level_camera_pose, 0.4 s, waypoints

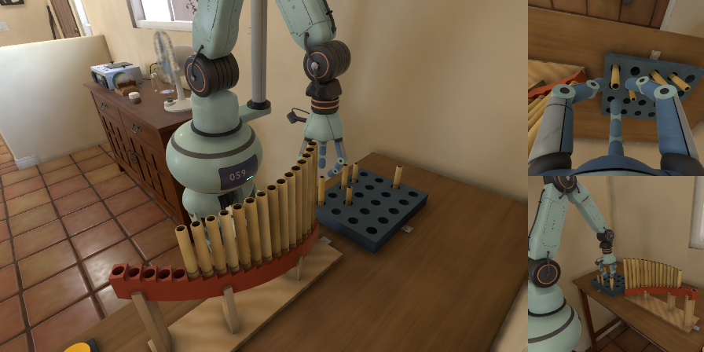R 119 378 633, 0 100 0, 94 0 33, 33, tips 0 -25 146, 21 12 146, -22 12 146. Base. Camera 520, -3 52 85, 100 7 0
R530594408500600500594500533033t500500500i500500500m500500500 B500500500

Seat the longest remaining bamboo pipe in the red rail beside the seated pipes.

R530603408500600500594500533033t500499500i501501500
